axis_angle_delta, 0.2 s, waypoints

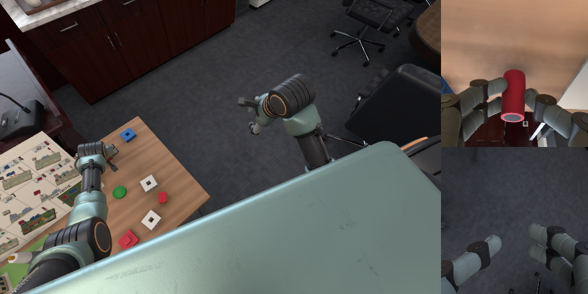R 425 -267 304, 45 0 -89, 77 -50 39, 27, tips 0 -23 145, 12 22 146, -12 22 146. L 640 293 43, 47 19 -87, -37 93 0, 16, tips 0 17 144, 12 -15 146, -12 -16 146. Base. Camera 113 -24 830, 43 -18 -89, -38 -92 0

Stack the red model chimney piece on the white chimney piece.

right position: -0.1 0.0 0.0; rotation: 0.91 -0.40 0.10 0.3; gripper: 2.7; thumb: 0.0 0.0 0.0; index: 0.0 -0.1 0.0; middle: 0.0 0.0 0.0
left position: -6.0 1.2 5.4; rotation: 0.04 0.07 1.00 18.4; gripper: 0.2; thumb: 0.0 -2.0 -0.9; index: 0.0 1.7 -0.7; middle: 0.0 1.6 -0.6
base: 0.0 0.1 0.0
